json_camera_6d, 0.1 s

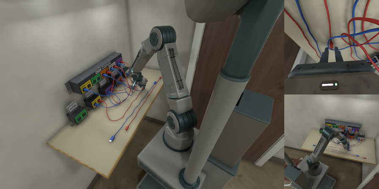R 3 -66 1109, 25 39 89, -91 -22 35, 20. Base. Camera 676, -4 -78 -62
{"arm": {"position": [0.003, -0.066, 1.109], "rotation": [-0.336, 0.893, -0.300, -0.909, -0.224, 0.352], "gripper": 0.020}, "base": [0.000, 0.000, 0.000]}

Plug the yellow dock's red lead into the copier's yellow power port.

{"arm": {"position": [0.005, -0.060, 1.117], "rotation": [-0.336, 0.893, -0.300, -0.909, -0.224, 0.352], "gripper": 0.020}, "base": [0.000, 0.000, 0.000]}
